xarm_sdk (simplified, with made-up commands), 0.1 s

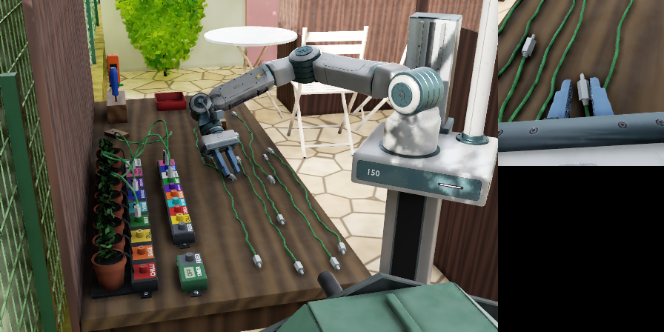R 234 -465 23, 37 64 -67, 87 -50 0, 24. Base. Camera 1598 255 699, -83 -40 -39, -44 90 0
arm.set_servo_cartesian([233.6, -465.4, 22.6, 179.6, -48.0, 60.4])
arm.set_gripper_position(183)
base.move(0.0, 0.0, 0.0)

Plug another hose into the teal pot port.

arm.set_servo_cartesian([233.3, -465.5, 18.5, 179.7, -48.0, 60.4])
